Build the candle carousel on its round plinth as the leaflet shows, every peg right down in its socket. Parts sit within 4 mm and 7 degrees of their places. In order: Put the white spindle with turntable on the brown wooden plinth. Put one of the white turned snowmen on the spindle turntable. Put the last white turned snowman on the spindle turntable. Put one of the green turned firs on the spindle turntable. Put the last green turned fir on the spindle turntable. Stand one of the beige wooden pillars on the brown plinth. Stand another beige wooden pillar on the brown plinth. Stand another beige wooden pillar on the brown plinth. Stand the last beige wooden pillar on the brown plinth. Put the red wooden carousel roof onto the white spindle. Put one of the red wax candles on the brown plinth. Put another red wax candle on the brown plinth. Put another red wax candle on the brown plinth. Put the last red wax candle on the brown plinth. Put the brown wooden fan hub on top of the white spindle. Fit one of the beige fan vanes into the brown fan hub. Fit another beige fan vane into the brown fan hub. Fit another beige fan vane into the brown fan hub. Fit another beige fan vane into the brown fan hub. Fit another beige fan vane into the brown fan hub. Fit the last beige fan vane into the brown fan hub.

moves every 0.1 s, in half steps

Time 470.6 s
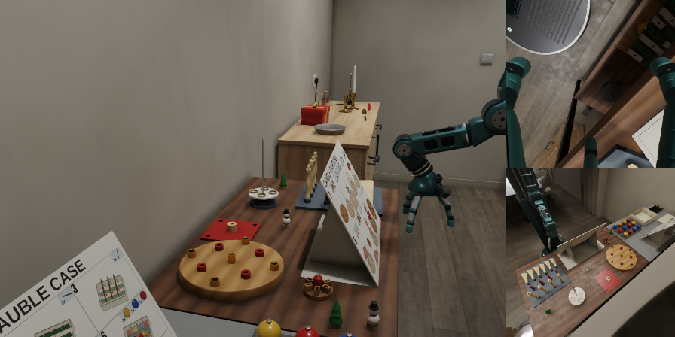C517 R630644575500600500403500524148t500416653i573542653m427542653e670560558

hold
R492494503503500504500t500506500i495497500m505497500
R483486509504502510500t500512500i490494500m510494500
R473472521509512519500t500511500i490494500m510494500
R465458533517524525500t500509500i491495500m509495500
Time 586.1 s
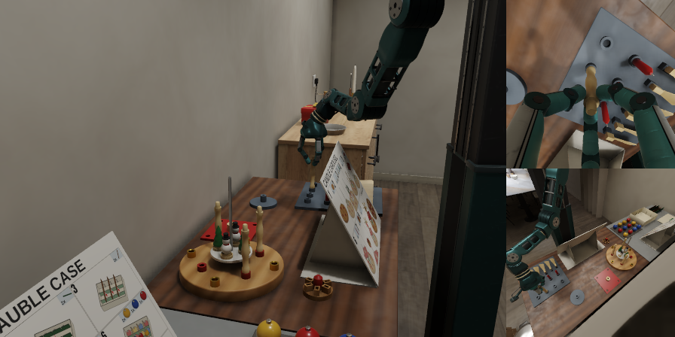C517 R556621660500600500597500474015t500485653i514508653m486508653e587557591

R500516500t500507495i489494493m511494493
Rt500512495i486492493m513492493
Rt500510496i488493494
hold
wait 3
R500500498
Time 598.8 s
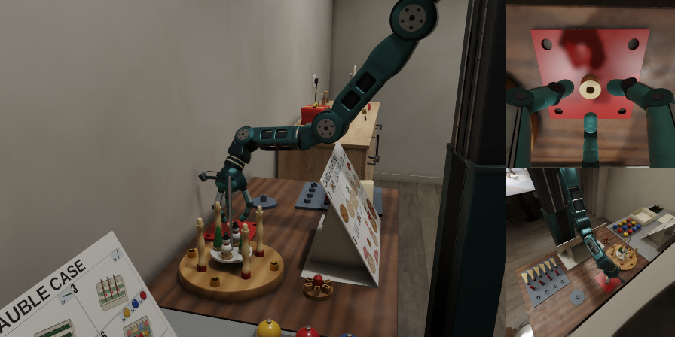C517 R483640575500600500572500569047t500468652i527516653m472516652e554566561

Re500510500
hold
hold
hold
R500502500i499499500
R500514500t500505500i495497500m504498500
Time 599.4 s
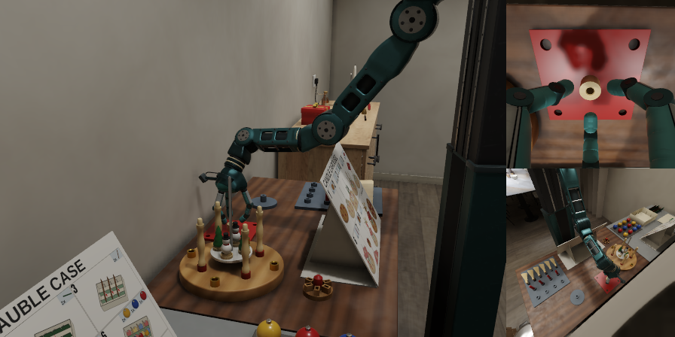C517 R483641575500600500572500569047t500468652i527516653m472516652e554567561

R500526500500498498500
R498530500t500505500i495497500m504498500
R498524500t500505500i495497500m504498500
R500516498t500505500i495497500m504498500
Rt500505500i495497500m504498500
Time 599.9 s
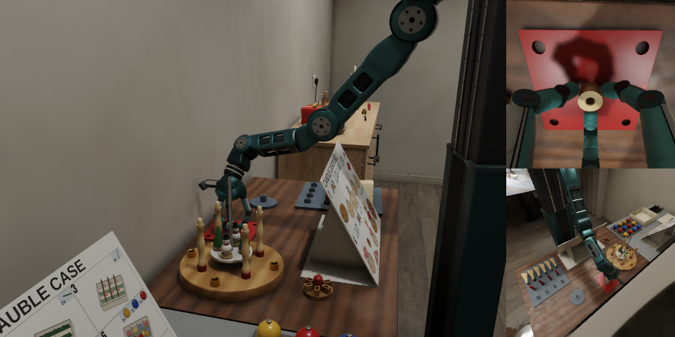C517 R483647575501600500572499570033t500475652i521512653m477513652e551565562

Rt500505500i495497500m504498500
Rt500501500i499500499m504498500
Rt500499500m504498500
Rt500506498i491495496m506497497
Rt500514494i481489491m514492492
R500496500t500518492i478487488m518490489
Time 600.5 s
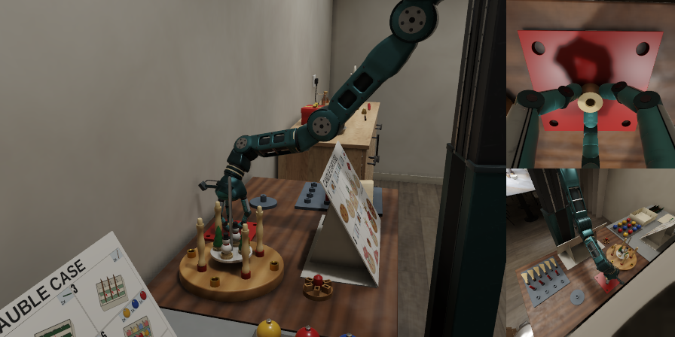C517 R483647575501600500572499570025t500479653i518510653m482511652e551565562

R500484500t500516492
R500468500i480488489
R504444500500504496500
R510422496498506490500t500517493i479487488m519489490
R516404491497510482500t500519491i476486486m521488488
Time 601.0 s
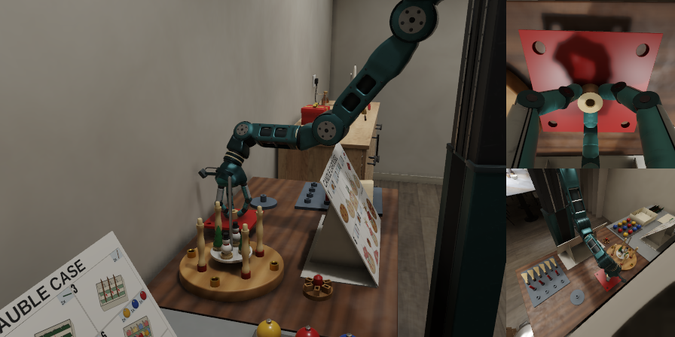C517 R484634575505600499573497568024t500480652i517510652m482510652e554567560

R517396487499514476500t500521489i474484483m524486485
R515392481499518474500i473484482m525485484
R511392473499520476500t500522489i474484483
R506394464501522480500i474484483
R502398454503520484500
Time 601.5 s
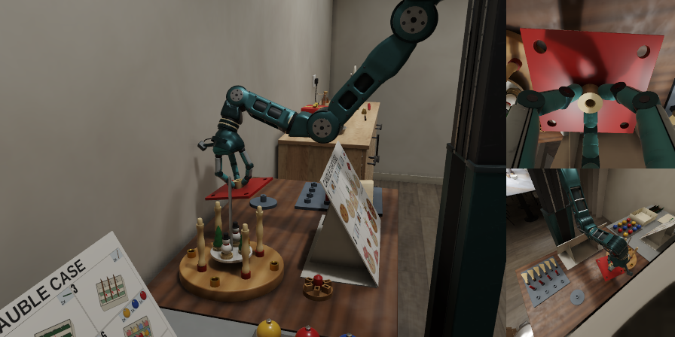C517 R488609569522597497581484556023t500480652i517510652m482510652e550565558

R497402442506516490500
R495408434506512498500
R494416424504506504500
R494424416502500510500
R496432410503494514500
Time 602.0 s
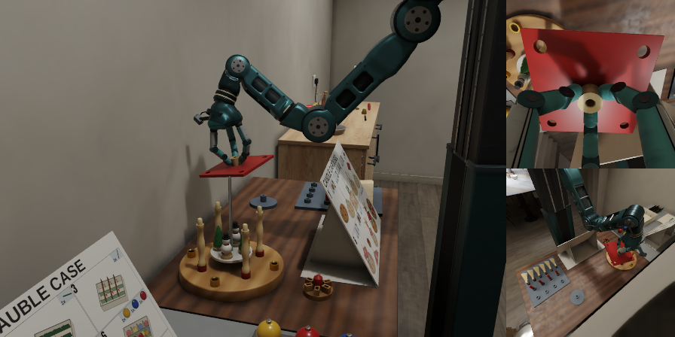C517 R487585549520598499586483549023t500480652i516510652m482510652e544563550

R497440406501492518500
R499448400499486518500
R499458398499482518500
R497468400499480516500
R495482406499480514500
